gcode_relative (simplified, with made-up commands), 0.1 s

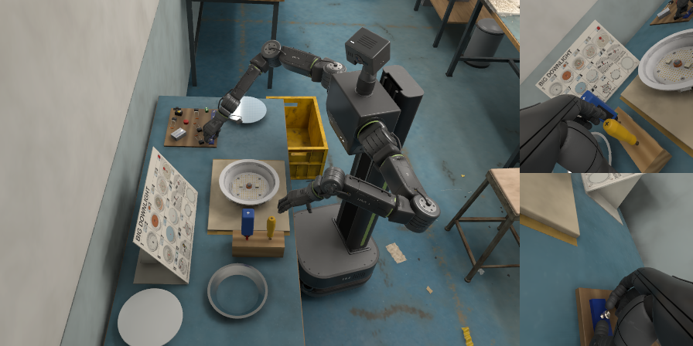R 581 -309 0, 14 -12 -98, 86 51 6, 9, tips 14 25 90, 15 55 92, 5 37 62, -9 34 56, -18 33 50. L 418 332 238, 0 0 -100, -91 42 0, 81, tips 13 10 103, 18 -89 104, 3 -90 105, -11 -90 102, -24 -88 86. Base. Camera 847 1167 1410, -22 -64 -74, -96 28 5

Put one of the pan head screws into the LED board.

T1 G91 G1 X0.0 Y0.0 Z0.0 A0.0 B0.0 C0.0 S2.8
T1 M100 (thumb) -0.4 2.1 -0.4
T1 M100 (index) 0.0 -2.5 0.0
